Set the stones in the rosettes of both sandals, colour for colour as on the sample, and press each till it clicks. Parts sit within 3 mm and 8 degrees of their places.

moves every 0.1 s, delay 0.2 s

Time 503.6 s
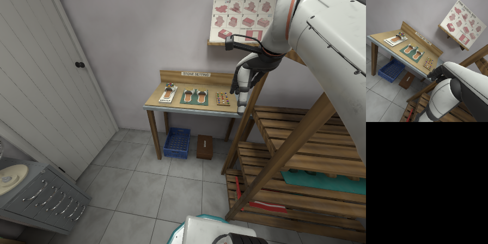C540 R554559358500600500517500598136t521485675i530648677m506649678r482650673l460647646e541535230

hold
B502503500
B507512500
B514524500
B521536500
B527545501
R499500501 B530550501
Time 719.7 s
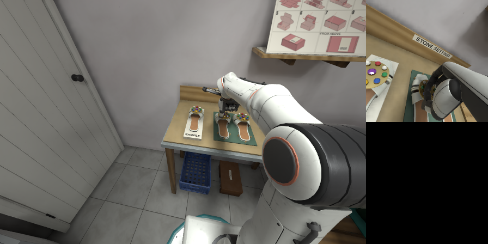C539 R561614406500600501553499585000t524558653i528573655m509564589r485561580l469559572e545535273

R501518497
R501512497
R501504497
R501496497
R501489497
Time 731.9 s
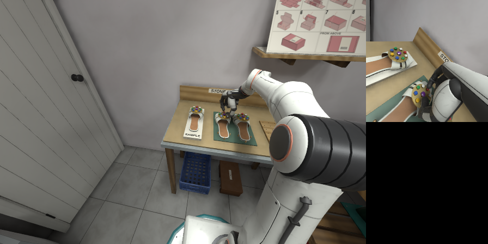C539 R567612410500600500479500598020t524537655i524594656m509562598r486558586l469557577e553538279

R526484490500517500500t498498503i499505507m500501503r499501505l501498504
R533484489500517500500t499501499m500500502r500500503l500500503
R537486488500517499500
R537488488500517499500t501499500l500501502
R537489488500517499500
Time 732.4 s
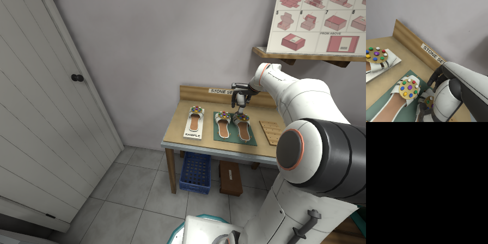C539 R581603406499600500509500600037t520527666i522607667m509562605r486557593l470555583e552536274

R538490488500517499500
R538490487500517499500
R534492488499517499500
R528494490499517499500
R521496493499512499500
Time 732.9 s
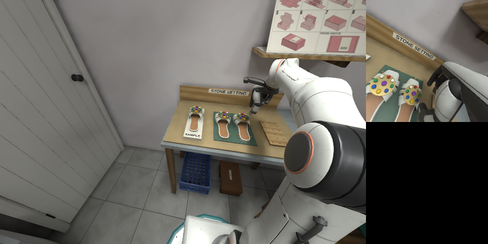C539 R601598400499600501540500592037t521526666i522607667m509562605r486557594l470556584e553535272

R514497495500505499500
R509498496
R506498497
R503498498499500499500
hold
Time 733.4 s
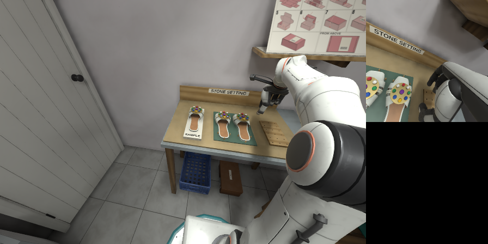C539 R610597397499600501553500585037t521526666i522607667m509562605r486557594l470556584e554536272

hold
hold
hold
hold
hold
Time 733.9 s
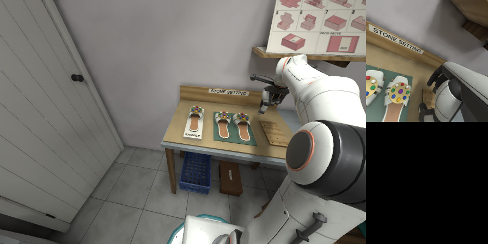C539 R611596397500600500553500585037t521526666i522607667m509562605r486557594l470556584e555536272

hold
hold
hold
hold
hold
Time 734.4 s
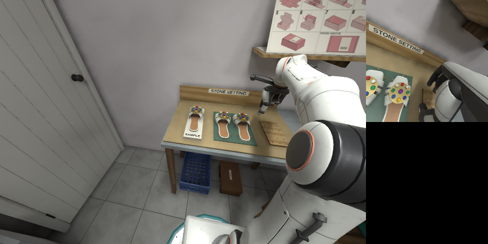C539 R611596397500600500553500585037t521526666i522607667m509562605r486557594l470556584e555536272

done
